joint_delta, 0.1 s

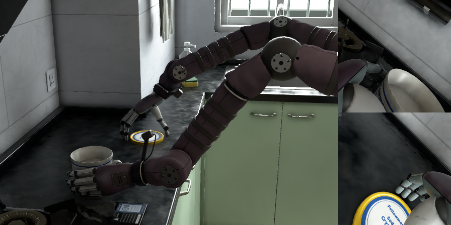R joints 27 62 33 65 -44 28 -13, 800 -290 10, 1 4 -100, 92 40 3, 114, tips 15 -31 134, 21 115 137, 4 116 137, -13 116 132, -29 117 114. L joints -16 72 -22 78 0 -41 80, 868 101 63, 66 -68 -31, -72 -69 0, 112, tips 15 22 138, 21 -104 141, 4 -105 140, -12 -105 136, -28 -107 120. Torso joints 528. Camera 494 1206 611, 14 -94 -32, -99 -15 -1

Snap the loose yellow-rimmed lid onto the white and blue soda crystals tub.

R500495500504501500502500t500500500i500500500m500500500r500500500l501500500 L500500500500500500500498t500503499i500505500m500505500r500505500l500506501
